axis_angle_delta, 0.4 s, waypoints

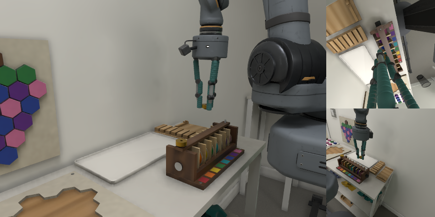R 378 -6 160, 1 1 -100, -94 -35 -1, 25. Base. Camera 53 609 308, 61 -76 -23, -78 -63 0

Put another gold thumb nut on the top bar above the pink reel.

position: -0.5 -1.1 -0.5; rotation: -0.02 0.01 1.00 49.4; gripper: 1.6
